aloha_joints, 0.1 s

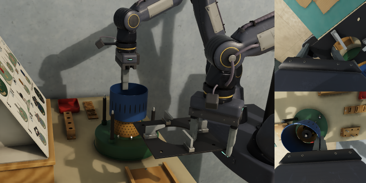R joints -25 25 -13 92 -15 68 19, 469 -155 194, 0 0 -100, 0 -100 0, 2. L joints -24 4 -23 115 -20 64 57, 358 253 181, -1 0 -100, 72 -69 0, 75. Torso joints 474. Base. Camera 720 825 546, -27 -90 -35, -96 27 5
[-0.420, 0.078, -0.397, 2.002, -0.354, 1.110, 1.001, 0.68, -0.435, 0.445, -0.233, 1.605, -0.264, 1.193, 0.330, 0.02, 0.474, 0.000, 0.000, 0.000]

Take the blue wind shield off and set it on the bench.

[-0.419, 0.071, -0.397, 2.003, -0.350, 1.105, 0.995, 0.59, -0.465, 0.439, -0.218, 1.463, -0.252, 1.348, 0.332, 0.00, 0.474, 0.000, 0.000, 0.000]
